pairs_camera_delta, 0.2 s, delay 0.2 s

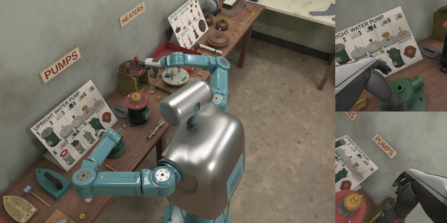R -122 -210 1558, -40 50 77, -85 -52 -10, 32, tips 16 14 109, 16 80 109, 6 43 75. L -318 154 1544, 16 41 90, 88 35 -32, 94, tips 15 7 124, 21 -101 125, 4 -102 125. Base. Camera 1347, 0 -67 -74

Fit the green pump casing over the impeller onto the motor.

R: position x=+0 y=+0 z=+0 grip=+1 thumb thumb_x=+0 thumb_y=+0 thumb_z=+0 index index_x=-1 index_y=+0 index_z=+0 middle middle_x=+1 middle_y=+0 middle_z=-1 | L: position x=+8 y=+5 z=+20 thumb thumb_x=+0 thumb_y=+0 thumb_z=+0 index index_x=+0 index_y=+0 index_z=+0 middle middle_x=+0 middle_y=+0 middle_z=+0 | base forward=+0 left=+0 turn_left=+0.0
